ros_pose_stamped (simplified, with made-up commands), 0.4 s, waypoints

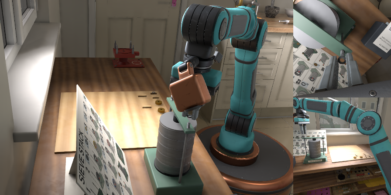R 713 513 275, 0 0 -100, -64 77 0, 15. Camera 1098 1099 647, -37 -82 -44, -93 37 7
pose: {position: {x: 0.7127, y: 0.5128, z: 0.2747}, orientation: {x: 0.341, y: -0.940, z: 0.001, w: 0.003}}
gripper: {position: 0.0152}

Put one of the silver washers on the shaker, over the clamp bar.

pose: {position: {x: 0.7122, y: 0.5120, z: 0.2556}, orientation: {x: 0.341, y: -0.940, z: 0.001, w: 0.002}}
gripper: {position: 0.0104}
